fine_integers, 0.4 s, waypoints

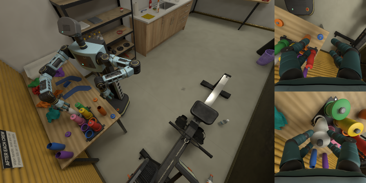R 546 -29 1045, 1 0 -100, -34 94 0, 31, tips 20 -23 129, 19 24 130, -19 26 130, -19 -26 131. L 331 331 1101, 0 0 -100, 0 100 0, 54, tips 19 35 131, 19 -35 131, -19 -35 131, -19 35 131. Base. Camera 649 779 1869, -51 -24 -83, -36 93 -5
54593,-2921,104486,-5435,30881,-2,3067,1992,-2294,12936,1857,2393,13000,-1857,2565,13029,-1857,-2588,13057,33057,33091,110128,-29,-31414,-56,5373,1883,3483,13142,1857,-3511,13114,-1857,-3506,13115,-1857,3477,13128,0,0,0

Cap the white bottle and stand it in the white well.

55079,-3743,100878,-5432,30887,-12,1557,1825,437,11781,1857,-1640,10723,-1557,-1721,10664,-1857,1640,10742,33058,33085,110123,-31,-31415,-75,5344,1884,3462,13141,1857,-3502,13121,-1857,-3496,13122,-1857,3405,13111,-2,-4,2
